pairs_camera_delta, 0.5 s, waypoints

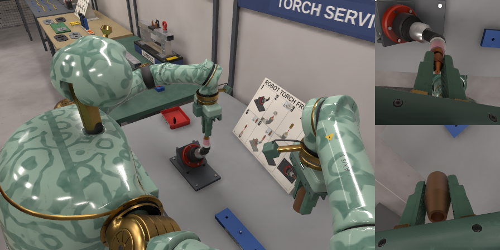R 241 160 566, 3 81 59, -5 -59 81, 29. L 65 21 917, 2 81 58, 38 53 -76, 12. Base. Camera 1626, -3 -81 -58

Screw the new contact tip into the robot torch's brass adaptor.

R: position x=+0 y=+0 z=+0 grip=-10 | L: position x=+1 y=+0 z=-1 rotation rx=+1.6 ry=+51.0 rz=+36.6 grip=-12 | base forward=+0 left=+0 turn_left=+0.0
